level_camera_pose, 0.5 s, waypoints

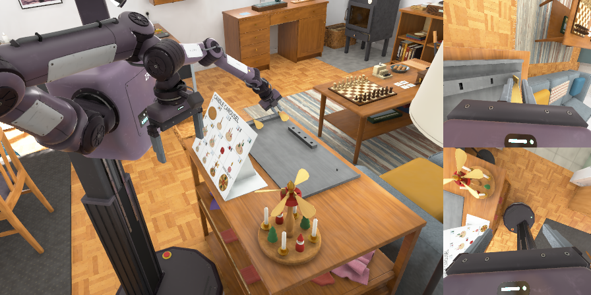R -133 409 611, 0 100 0, -68 0 -74, 110. L 230 820 1482, 47 85 25, 80 -53 30, 18. Base. Camera 1651, -5 57 82, 100 9 0
R467602403500600500432500426110 L557705620547585525580447530018 B500500500

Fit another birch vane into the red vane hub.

R466602403500600500432500426110 L558707621547585525580447530015
